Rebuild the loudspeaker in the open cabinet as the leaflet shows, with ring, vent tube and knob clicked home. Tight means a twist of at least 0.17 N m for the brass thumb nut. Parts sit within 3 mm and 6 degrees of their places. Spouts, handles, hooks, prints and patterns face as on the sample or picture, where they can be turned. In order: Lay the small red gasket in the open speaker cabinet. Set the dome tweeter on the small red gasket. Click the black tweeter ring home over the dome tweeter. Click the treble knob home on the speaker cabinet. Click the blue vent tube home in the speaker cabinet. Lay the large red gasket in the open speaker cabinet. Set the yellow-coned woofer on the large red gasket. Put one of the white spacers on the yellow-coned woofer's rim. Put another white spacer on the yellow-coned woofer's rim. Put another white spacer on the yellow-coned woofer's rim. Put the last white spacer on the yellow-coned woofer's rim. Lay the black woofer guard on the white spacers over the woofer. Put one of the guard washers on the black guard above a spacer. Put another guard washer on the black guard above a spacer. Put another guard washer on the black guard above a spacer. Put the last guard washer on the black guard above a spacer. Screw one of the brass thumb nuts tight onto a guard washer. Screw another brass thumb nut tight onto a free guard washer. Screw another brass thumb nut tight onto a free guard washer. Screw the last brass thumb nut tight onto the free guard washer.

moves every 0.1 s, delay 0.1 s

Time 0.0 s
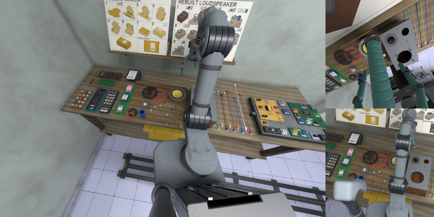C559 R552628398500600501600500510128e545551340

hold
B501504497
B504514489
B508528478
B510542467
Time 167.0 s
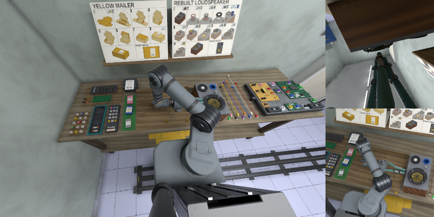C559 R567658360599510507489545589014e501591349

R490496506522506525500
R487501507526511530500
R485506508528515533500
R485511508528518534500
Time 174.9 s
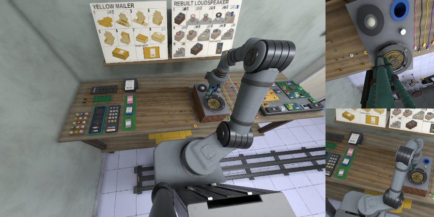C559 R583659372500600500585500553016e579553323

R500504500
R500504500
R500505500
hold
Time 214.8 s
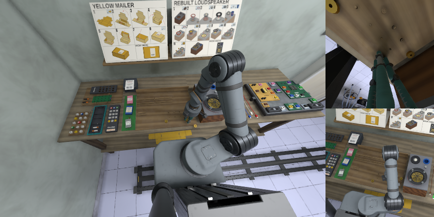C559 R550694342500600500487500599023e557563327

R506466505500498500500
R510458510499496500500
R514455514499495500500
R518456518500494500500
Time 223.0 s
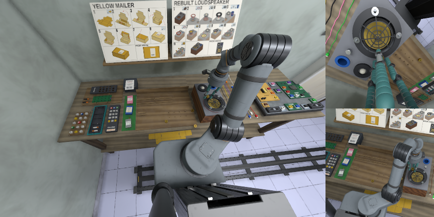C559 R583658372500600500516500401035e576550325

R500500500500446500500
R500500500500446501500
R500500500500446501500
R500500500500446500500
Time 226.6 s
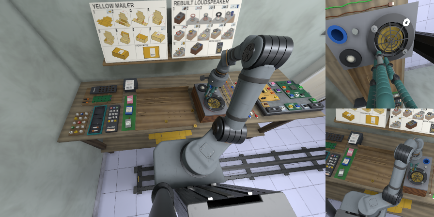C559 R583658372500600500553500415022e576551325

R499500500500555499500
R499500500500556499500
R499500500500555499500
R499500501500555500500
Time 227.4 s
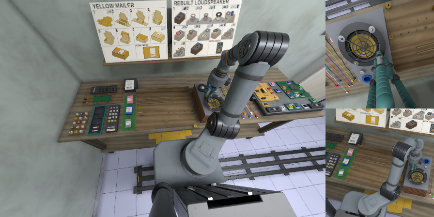C559 R583659372500600500411500455022e574549326

R499500501500552500500
R499500501500533500500
R499500501500512500500
hold
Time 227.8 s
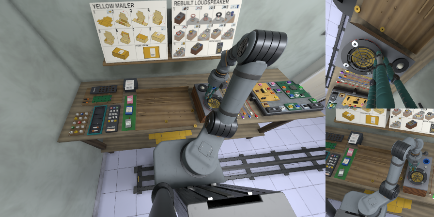C559 R583659372500600500403500523022e572549327

R499500501500500500500
hold
hold
R499500501500476500512
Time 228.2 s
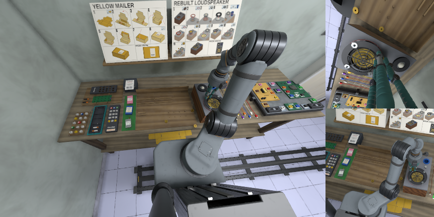C559 R583659372500600500403500524022e572549327

R499500501500453500500
R499500501500444500500
R500500501500443500500
R500501500500444501500
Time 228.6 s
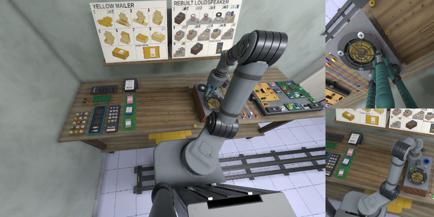C559 R583659372500600500408500461035e573549327

R501500500500445501500
R500500500500444501500
R500500500500444500500e506503496
R500500500500445500500
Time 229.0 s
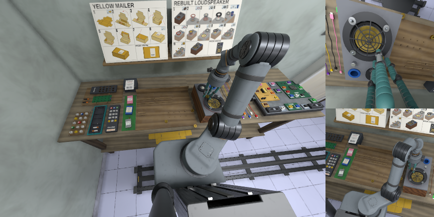C559 R583659372500600500468500405035e575550326

R501500499500445501500
R500500500500445501500
R499500501500445500500
R500500500500445500500
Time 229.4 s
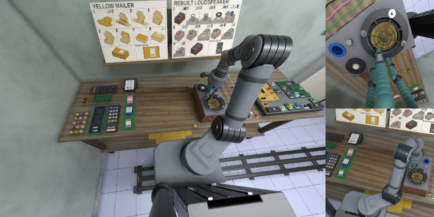C559 R583659372500600500548500412035e576551325

R500500499500445501500
R500500499499444501500
R500500500499445500500
R500500501500445500500
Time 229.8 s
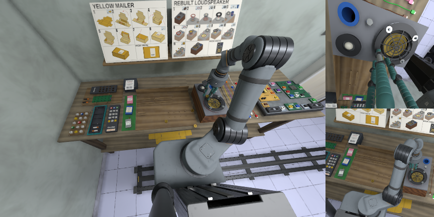C559 R583659372500600500597500476035e577551325

R500500501500444501500
R500500500500445501500
R500500500500445500500
R500500500500445500500
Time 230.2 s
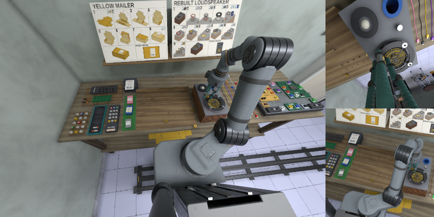C559 R583659372500600500584500555035e577552324

R500500500500444500500
R501500500500444500500e504504498
R501500500500445500500
R500500499499445501500
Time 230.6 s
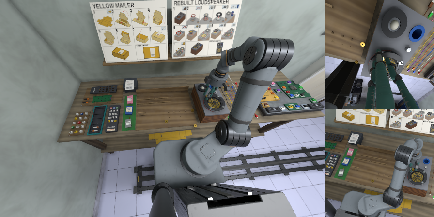C559 R583659372500600500526500597035e578553323

R499500500499445501500
R499501501500444500500
R500500500500452500481
R501500499500491500500
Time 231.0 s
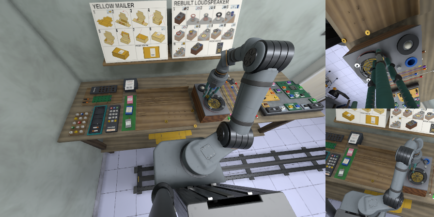C559 R583659372500600500446500584035e579553323

R501500500500532500500
R500500500500552500500
R499500500500555499500
R499500500500556499500
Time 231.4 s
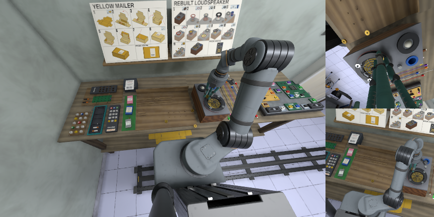C559 R583659372500600500479500598023e578553324

R499500500500556500500
R499500500500555500490e501501499
R499500500500555500500
R499500500501555500500
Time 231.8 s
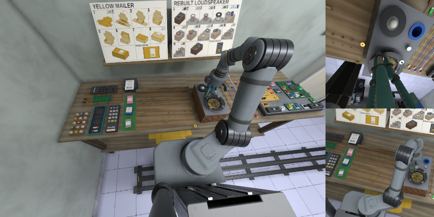C559 R583659372500600500557500582023e578553324

R499500500500556499500
R499500500500556500500
R499500501500555500500
R499500501500556500500
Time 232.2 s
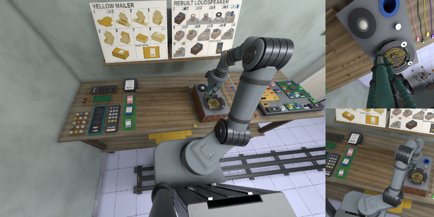C559 R583659372500600500599500513022e577552324

R499500501501555500500
R499500501501555499500
R499500501500556499500
R499500501500555500500
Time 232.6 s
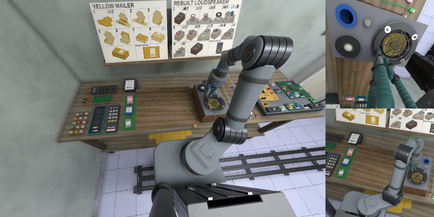C559 R583659372500600500577500436022e576551325

R499500501501555500500e499500499
R499500501501555499500
R499500501500556499500
R499500501500556499500
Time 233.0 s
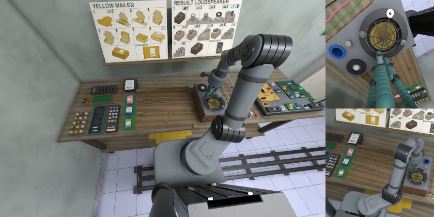C559 R583659372500600500505500400022e575550326

R499500501500555499500
R499500501500555499500
R499500501500555499500
R499500501500556499500e499499501
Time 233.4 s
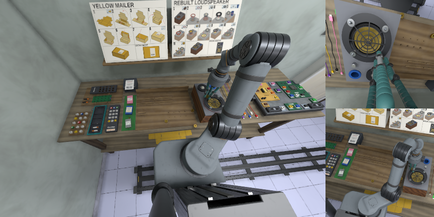C559 R583659372500600500430500429022e574549327

R499500501500556499500
R500500501500556499500
R500500501500552499500
R500500501500533499500
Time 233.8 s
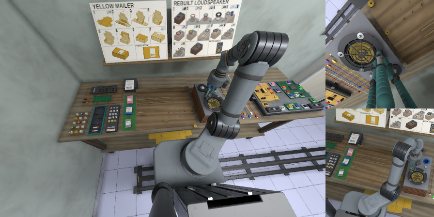C559 R583659372500600500400500504022e573549327

R500500501500511500500
hold
hold
R500500501500477500512
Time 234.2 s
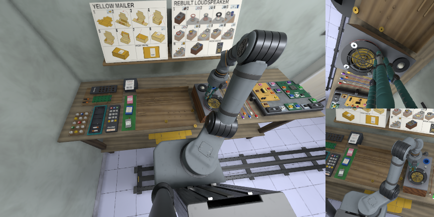C559 R583659372500600500403500523022e572549327

R500500501500454500500
R500500501500444500500
R500500499500444500500
R500500499500445501500
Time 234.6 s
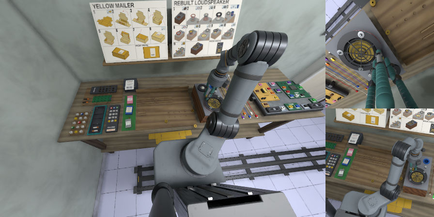C559 R583659372500600500409500459035e573549326

R500500500500445501500
R500500500500445501500
R500500500500445500500
R500500500500445500500e506503497
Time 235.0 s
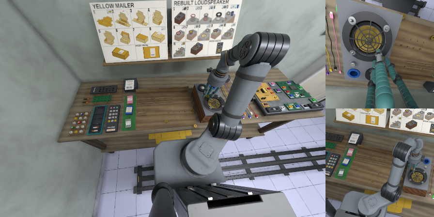C559 R583659372500600500459500409035e575550326

R500500500500445500500
R501500499500445501500
R500500500500445501500
R499500501500445501500
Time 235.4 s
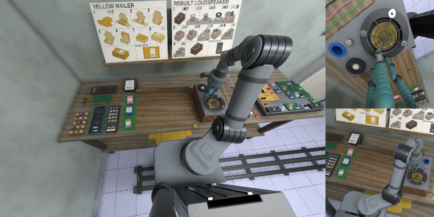C559 R583659372500600500548500412035e577551325

R500500500500444500500
R501500500500445500500
R500500500499445500500
R500500500499445500500
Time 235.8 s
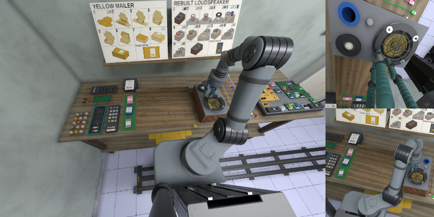C559 R583659372500600500597500475035e577552325

R500500500500444501500
R500500500500444501500
R500500500500445500500
R500500500500445500500
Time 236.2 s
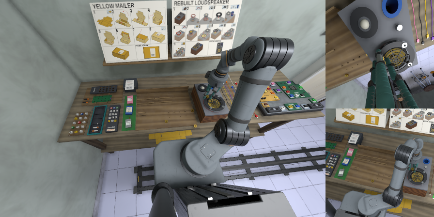C559 R583659372500600500589500546035e578552324

R500500500500444500500
R500499500500445500500e503504497
R500499500500445500500
R501500499499445500500
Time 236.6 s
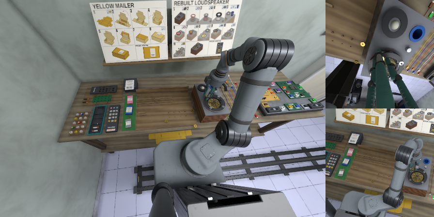C559 R583659372500600500516500599035e579553323

R500500500499445500500
R499500501500445501500
R500500500500453501481
R501500500500491500500
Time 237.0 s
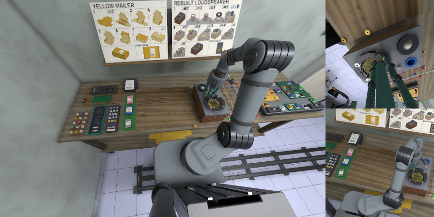C559 R583659372500600500439500579035e579553323

R500500500500532500500
R500500500500551500500
R499500500500555499500
R499500500500556499500
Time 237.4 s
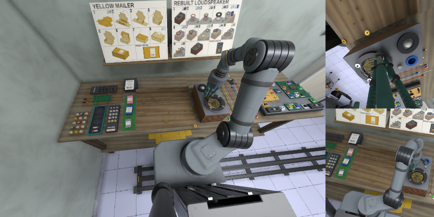C559 R583659372500600500478500598023e578553323

R499500500500553500500
R499500500500540500490
R499500501500526500500e501502499
R499500501500520500500
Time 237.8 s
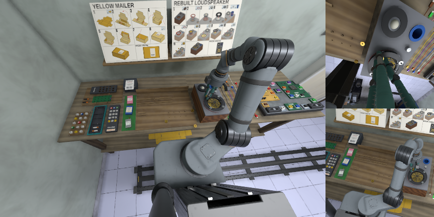C559 R583659372500600500544500590023e578553324

R499500501500518500500
R499500501500518500500
R499500501501521500500
R499500501501534500500
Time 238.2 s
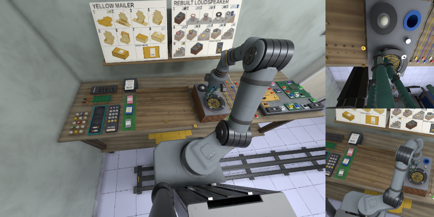C559 R583659372500600500568500574023e578552324

R499500501500547500500
R499500501500554500500
R499500501500555500500
R499500501500555499500
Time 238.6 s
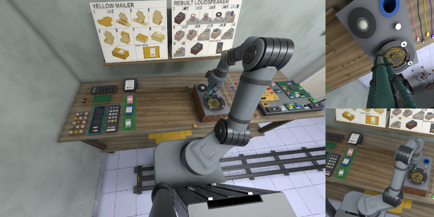C559 R583659372500600500599500513022e577552324

R499500501500555499500
R499500501500555499500
R499500501501556500500
R499500501501555499500e500500500
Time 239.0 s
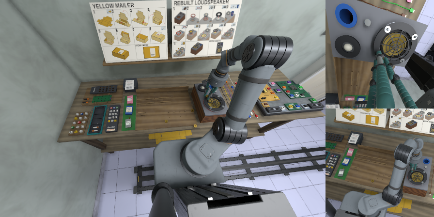C559 R583659372500600500577500436022e576551325

R499500501500555499500
R499500501501556500500
R500500501501555500500
R500500501500556500500
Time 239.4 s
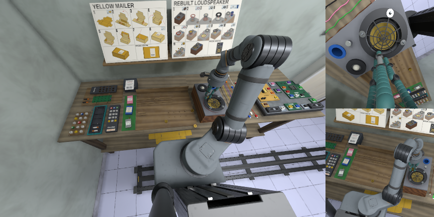C559 R583659372500600500505500400022e576551325

R500500501500556499500
R500500501500555499500
R500500501500555499500
R500500501500555499500
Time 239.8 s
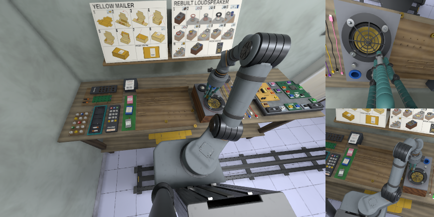C559 R583659372500600500429500429022e574550326

R500500501500555499500
R500500501500555499500
R500500500500552499500e498500501
R499500500500533499500
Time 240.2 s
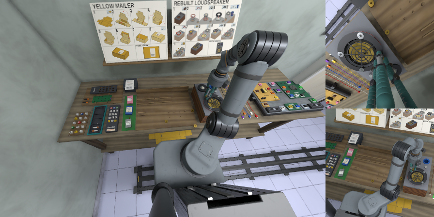C559 R583659372500600500400500503022e573549327

hold
hold
R499500500500500500500
hold
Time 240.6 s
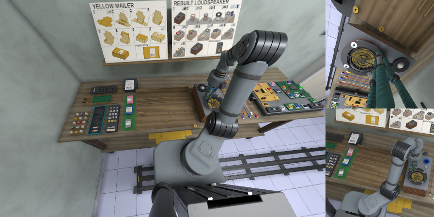C559 R583659372500600500403500522022e573549327

R499500500500496500512
R499500500500478500500
R499500500500458500500
R501500500500449500500
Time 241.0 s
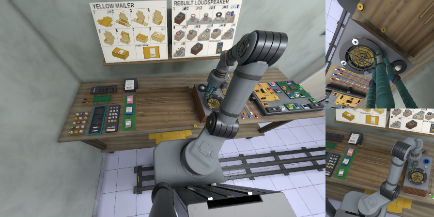C559 R583659372500600500400500491034e573549327

R501500500500448501500
R500500500500449501500
R500500500500448500500
R500500500500448500500
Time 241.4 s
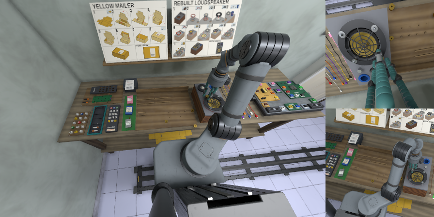C559 R583659372500600500436500424035e574550326

R500500500500448500500
R500501500500448501500
R501500500500448501500
R500500500500448500500
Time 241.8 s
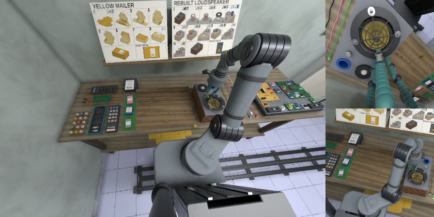C559 R583659372500600500508500400035e576550326

R500500500500448500500e504503497
R500500500499448500500
R501500500499448501500
R500500500500448501500
